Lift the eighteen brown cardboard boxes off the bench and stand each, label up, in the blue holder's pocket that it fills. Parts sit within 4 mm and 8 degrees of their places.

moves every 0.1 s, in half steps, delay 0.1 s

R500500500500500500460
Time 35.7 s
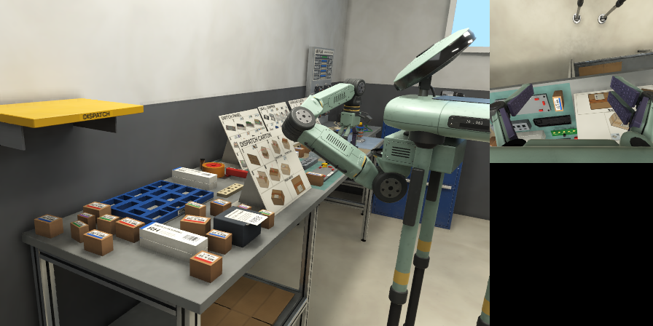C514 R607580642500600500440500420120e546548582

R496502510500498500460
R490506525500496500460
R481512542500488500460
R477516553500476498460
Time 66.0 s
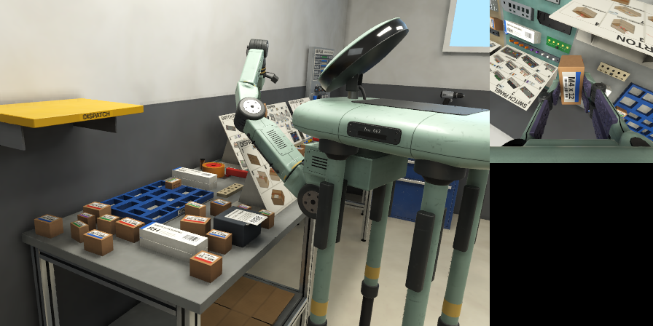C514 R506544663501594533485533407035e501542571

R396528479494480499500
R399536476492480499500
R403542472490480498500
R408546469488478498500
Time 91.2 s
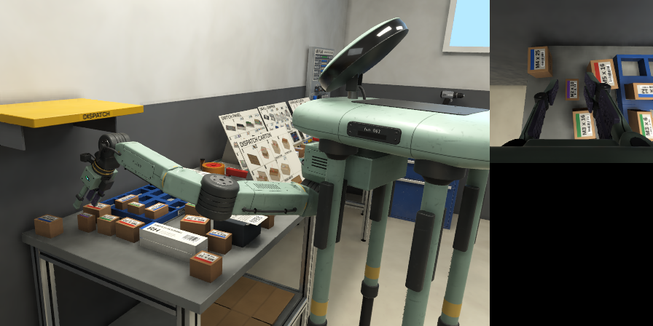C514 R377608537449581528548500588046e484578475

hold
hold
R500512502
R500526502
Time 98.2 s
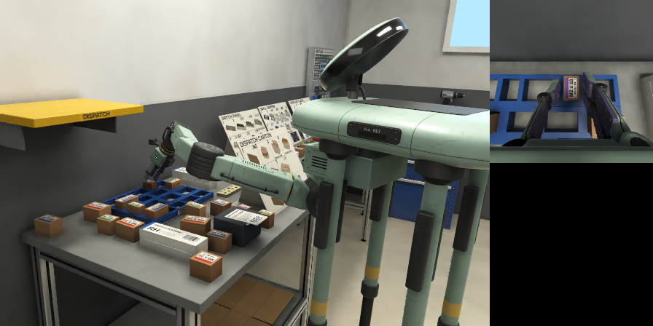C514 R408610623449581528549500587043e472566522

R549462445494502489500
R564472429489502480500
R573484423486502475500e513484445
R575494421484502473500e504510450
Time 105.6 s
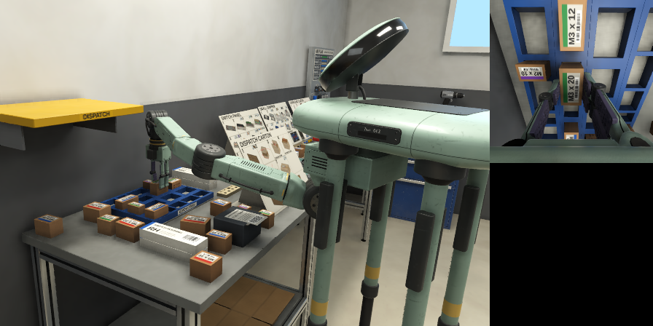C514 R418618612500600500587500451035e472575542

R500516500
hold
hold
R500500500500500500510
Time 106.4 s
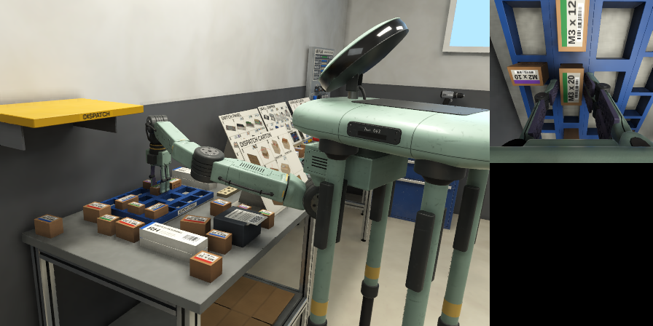C514 R418620612500600500587500451045e472576542

R500468500
R500450500500500500506
R500440500
R500432500
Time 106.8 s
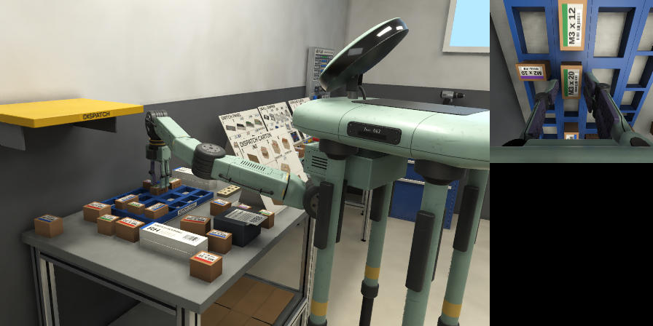C514 R418612612500600500587500451048e473571544

R500424500
R502432500
R502450500
R500472500
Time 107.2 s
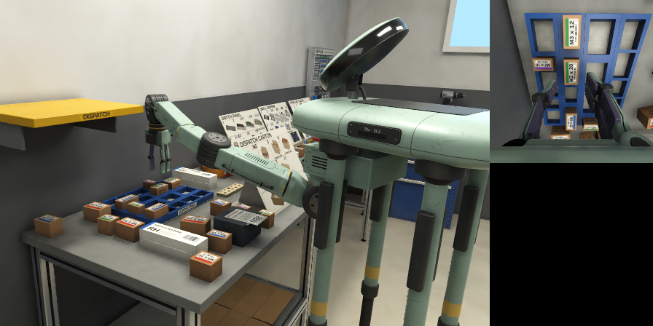C514 R418597612500600500587500451051e477564550

hold
hold
hold
B499498501
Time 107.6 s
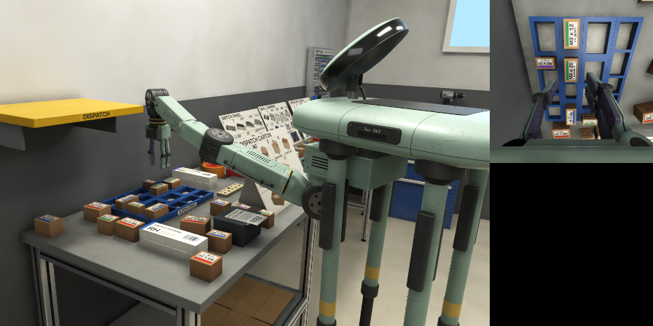C514 R418595612500600500587500451051e478563551

B497495502
B493489505
B489483507
B486478510
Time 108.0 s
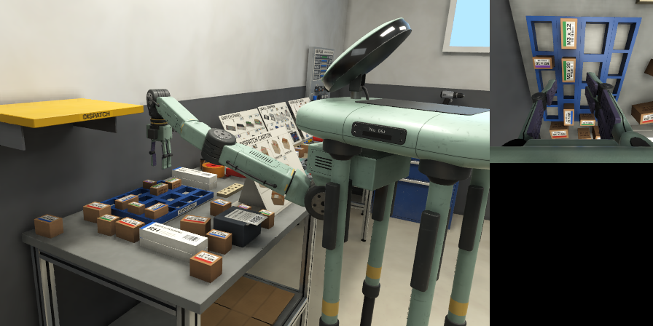C514 R421595611500600500588500452051e482564551

B483473512
B480468515
B477465516
B476462517
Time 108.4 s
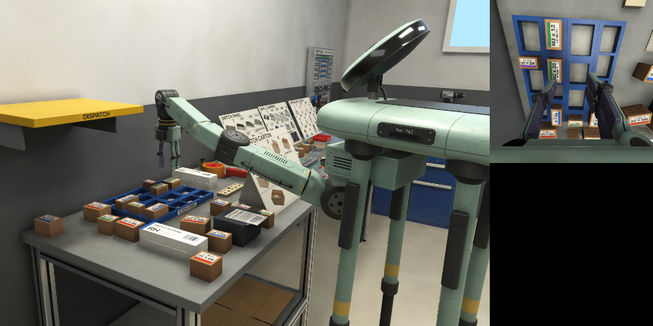C514 R431595606500600500590500456051e494563549

B474459518
B474458519
B473457519
B473457520
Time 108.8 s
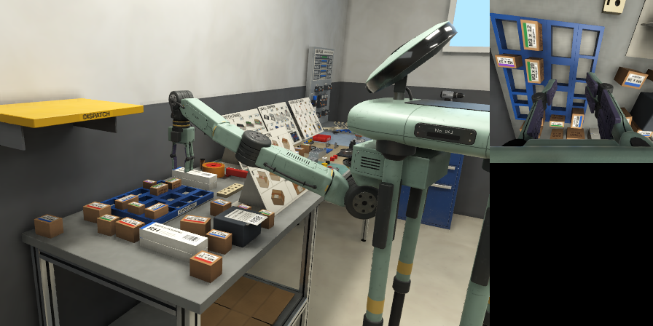C514 R446595601500600500592500461051e511564547

B473458519
B475459518
B476462517
B479466515
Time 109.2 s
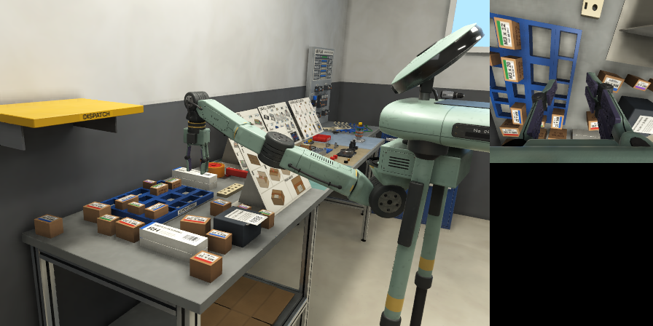C514 R460595597500600500594500466051e528563547

B480470514
B484475512
B486479510
B490484507
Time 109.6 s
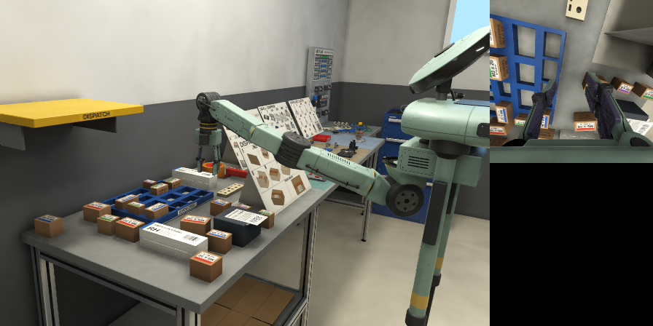C514 R469595594500600500595500470051e539563546

B493490504
R498500500 B498495501
B503496496
B510491487
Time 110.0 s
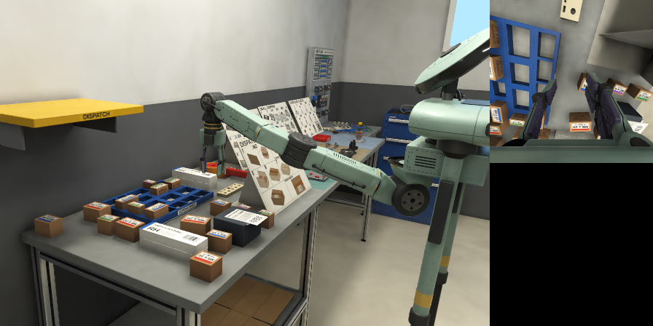C514 R471595595500600500595500470051e542563548

B517483477
B524475468
B530468460
B535463454
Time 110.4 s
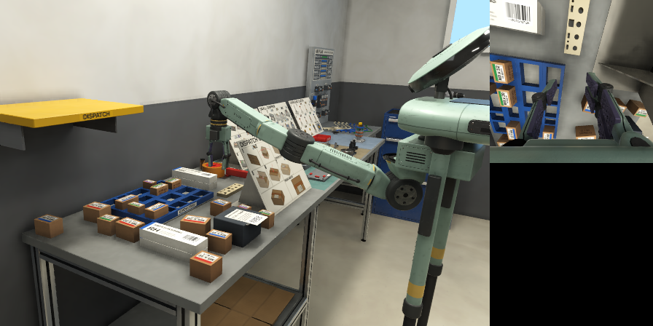C514 R478595627500600500592500462051e544563573

B537461450
B538459447
B538458447
B538459448
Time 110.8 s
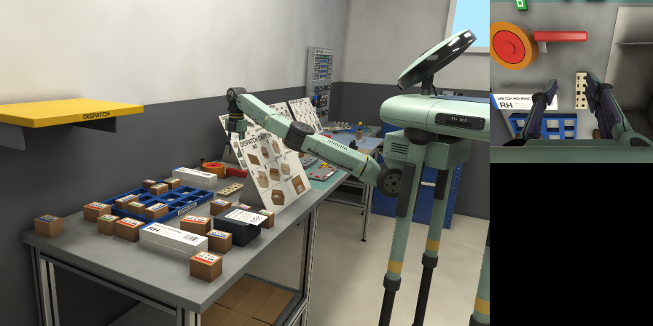C514 R497595679500600500585500448051e554563616

B535462451
B531467457
B527473464
B520480474
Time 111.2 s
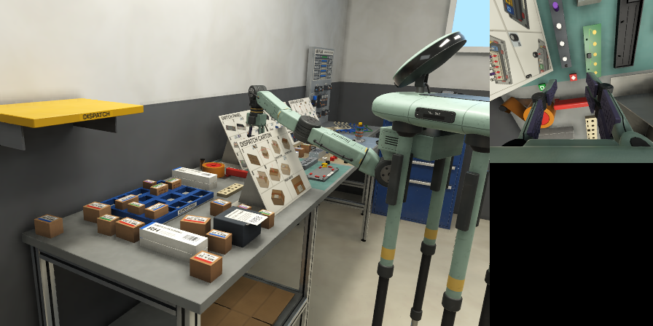C514 R519595721500600499578500437051e567563651

B513487483
B506495492
B508498495
B519495492
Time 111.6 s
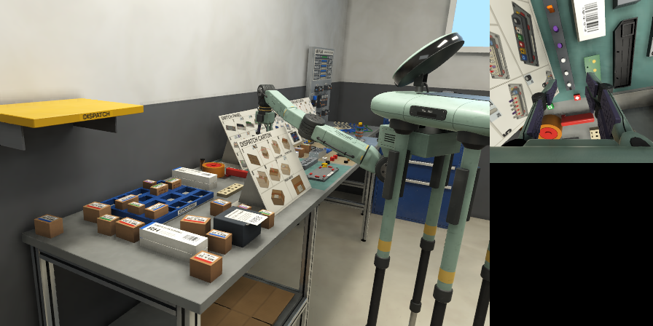C514 R525594733500600500575500434051e571563660

B534490485
B547487479
B553485476
B554485476
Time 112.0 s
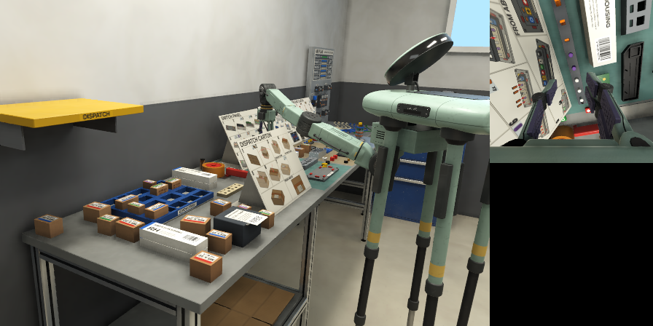C514 R529595758500600500572500430051e571563684

B549486479
B541489482
B527492488
B512496494
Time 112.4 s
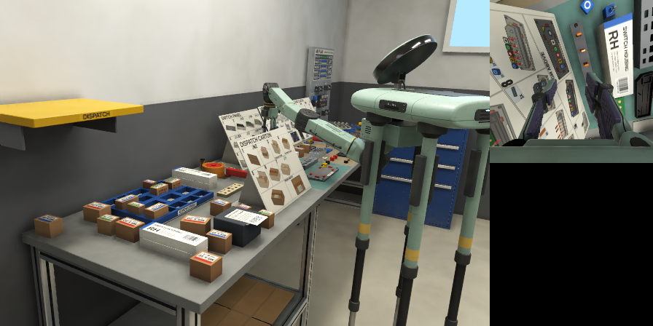C514 R535596784500600499568499426051e573563707

hold
hold
hold
hold
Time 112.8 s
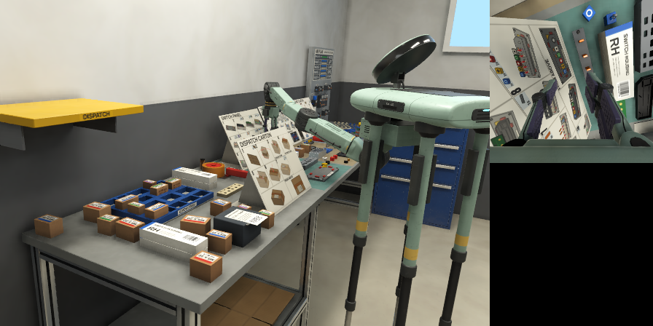C514 R535595784500600500568500426051e573563708

hold
hold
hold
R513502510
R529504523500504502500
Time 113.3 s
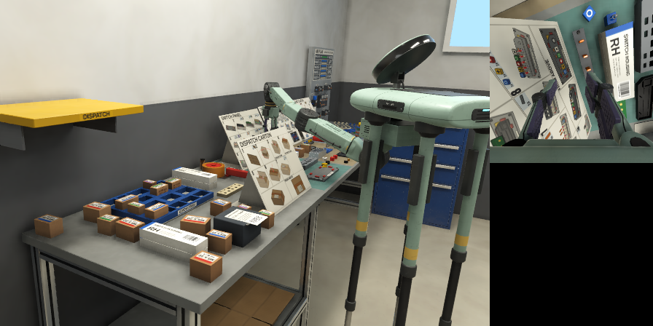C514 R535595784500600500568500426051e573564708

R548506540497514504500
R561508550495522505500
R559508550495528507500
R554508545494534509500
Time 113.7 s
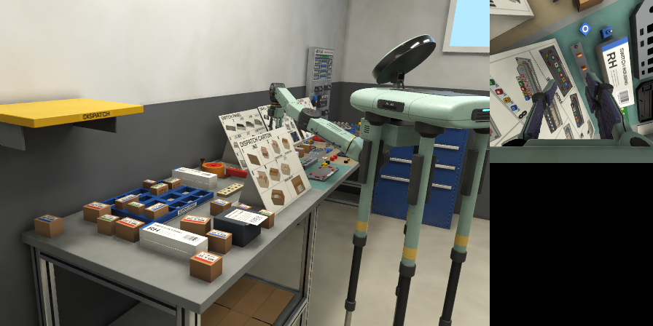C514 R546597793497600497558500419051e579564716

R550506540494536511500
R548506540494534511500
R548506542496536512500
R548506540498536510500
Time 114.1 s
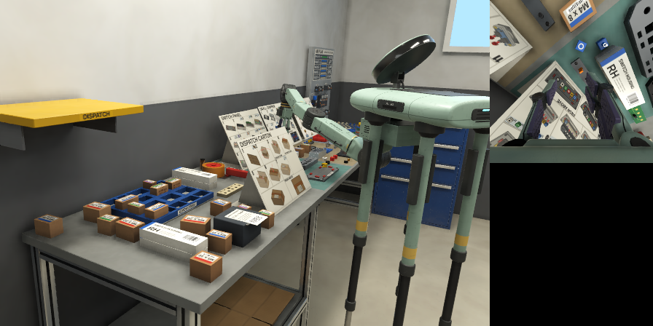C514 R557598802488599495535500406051e587564722

R548506540498536512500
R548506540498534512500
R548506542498534512500
R548506542500536510500
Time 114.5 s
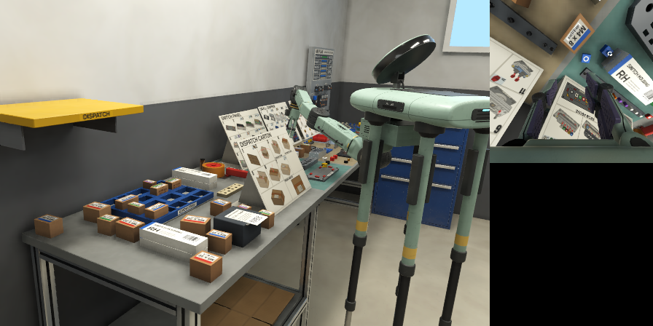C514 R567599811479598498510500400051e592564727

R548506542500536510500
R548506540502536512500
R548506540502536512500
R550506542504536511500
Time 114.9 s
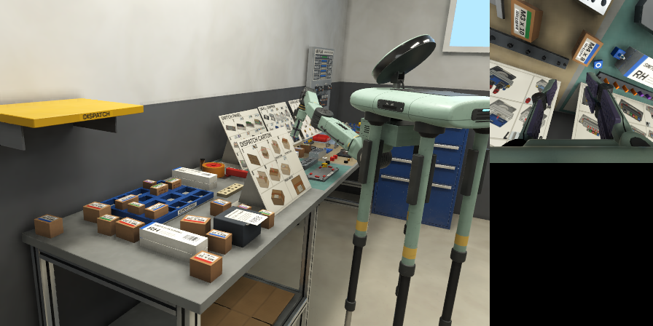C514 R578601820470595505482500402051e597564730

R548510542504534511500
R550512544504534511500
R557516550505530509500
R559522550505524507500
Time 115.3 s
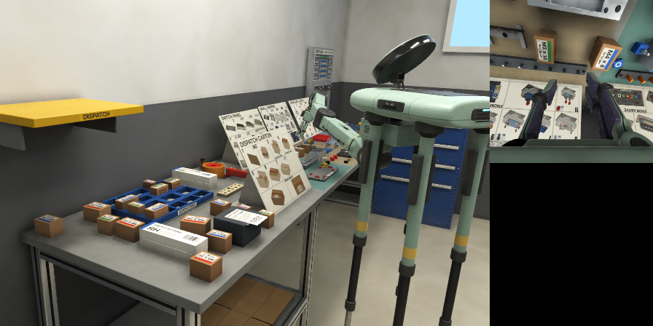C514 R589603829465593516458500409051e601566733

R547528538503516505500
R527526522
R511514510
R502504502
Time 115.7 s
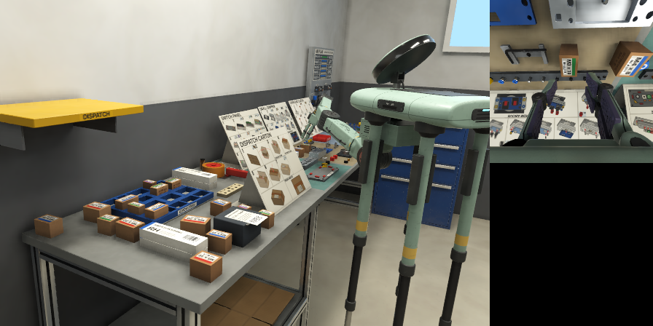C514 R597608837465591520449500414051e606568736

hold
hold
R502514500
R502528500
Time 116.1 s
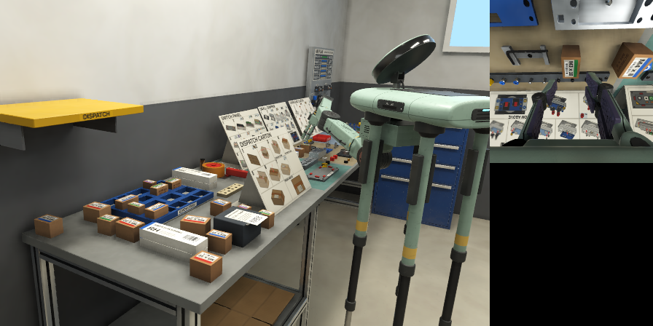C514 R597609837465591521449500414051e606569736

R500542500
R500546500500502500500
R500540500
R500530500500500500477
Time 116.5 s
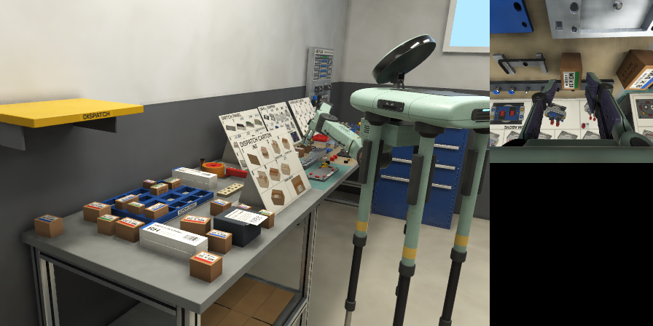C514 R597618837465591521449500414051e603573736

R500516500
R500506500
hold
hold
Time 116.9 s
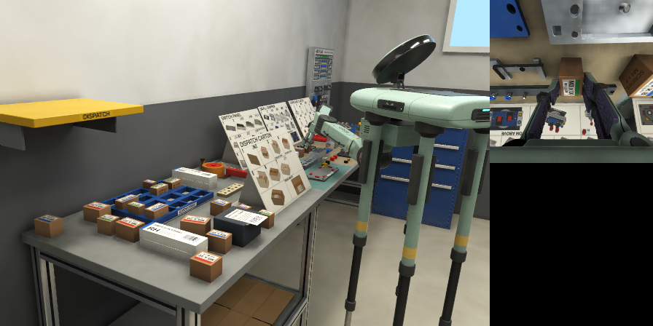C514 R597620837465591521449500414036e602574736

hold
hold
hold
R500484500
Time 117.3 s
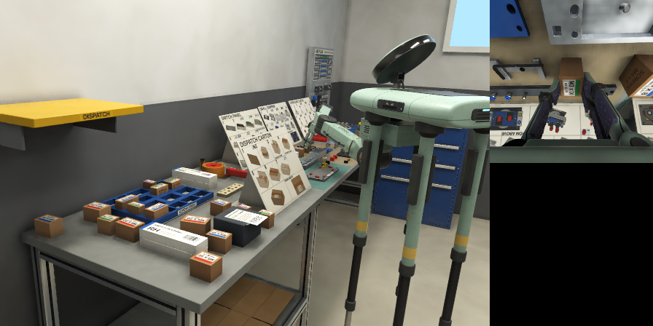C514 R597620837465591521449500414035e602573736

R500462500
R500432500500500498490
R497412495500498500500
R485404481500490500500
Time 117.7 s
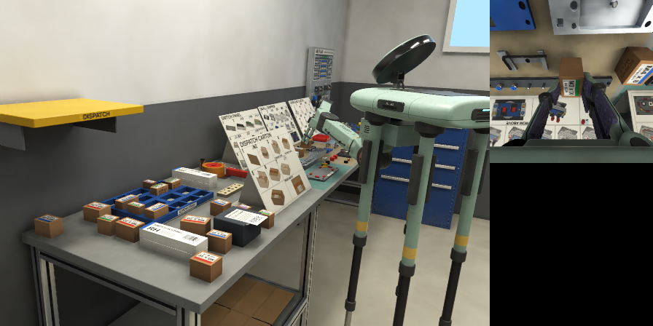C514 R597608836465591521449500414035e606568736

R471414465500482500500
R457436451500472500500
R450458443500464502500
R449476439498460500500
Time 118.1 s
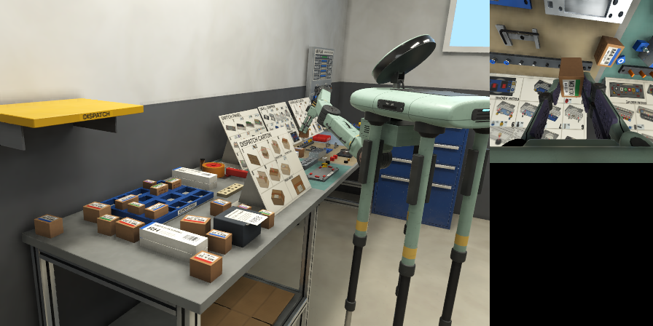C514 R587592825461591513471501404035e603560731

R449488439498460500500
R447494439498462500500
R447498437500462500500
R448500435500464500500
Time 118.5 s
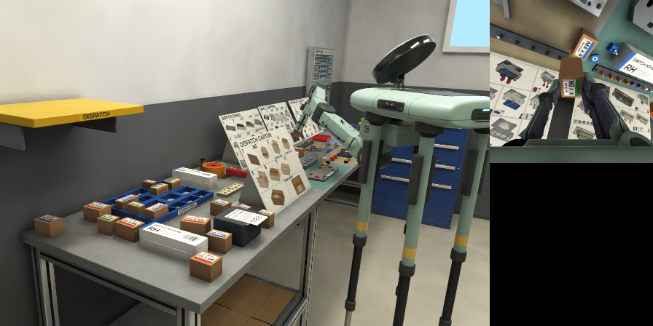C514 R578591813459591502495501400035e594558725

R447500437498468500500
R457500451498480500500
R469500465e468502475
R485500481500498500500
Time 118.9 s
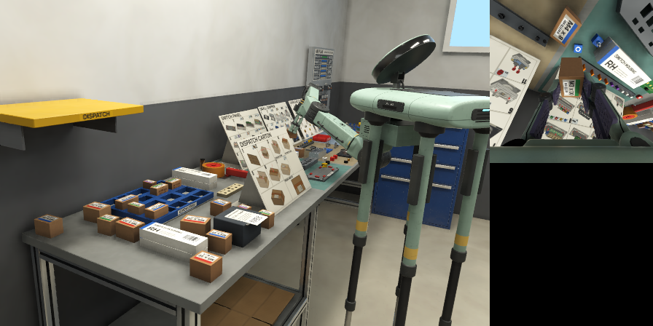C514 R568591802459591496511500401035e585557718

hold
hold
hold
B499500501
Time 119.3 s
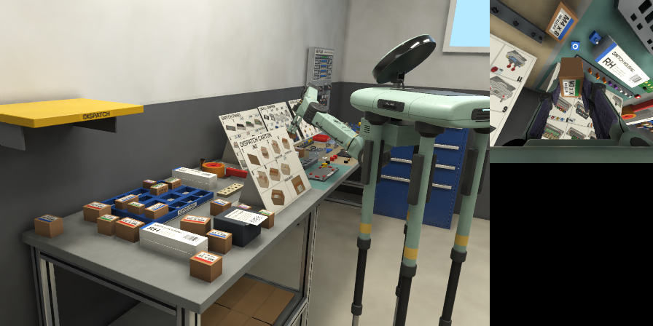C514 R568591802459591496511500401035e585557717

B493500509
B484500523
B472499540
B463498554
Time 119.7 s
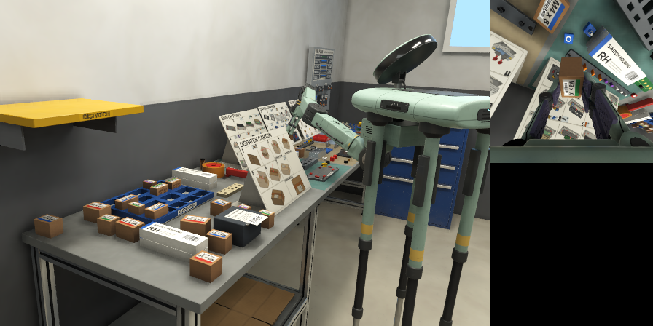C514 R558592790460591492518500402035e581557706

B457497562
B455497565
B454497565
B459497558
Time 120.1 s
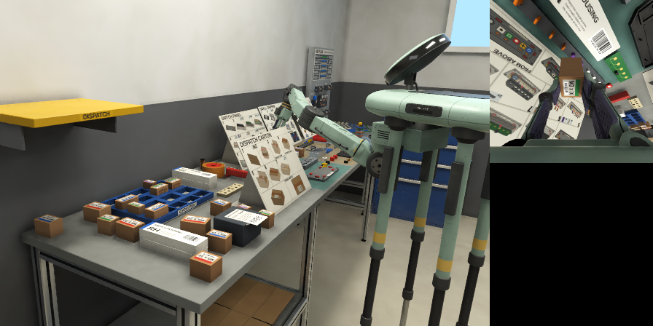C514 R533591744462591485538500408035e572557672

B466498549
B477499535
B488499518
B497499509
